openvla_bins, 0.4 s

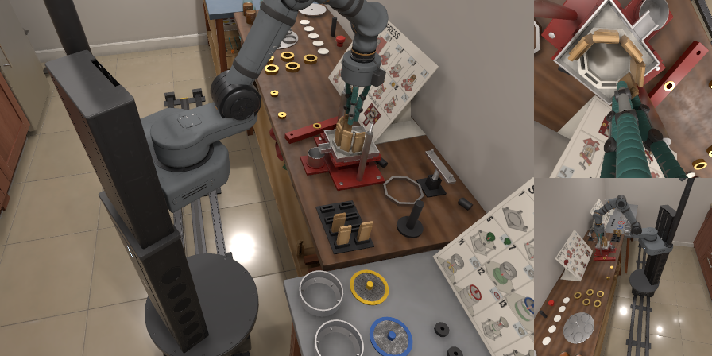R 255 -182 1162, 1 69 72, -98 16 -13, 14. Base. Camera 1648, -1 -69 -72

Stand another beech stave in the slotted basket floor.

128 129 129 128 129 127 58 128 128 128
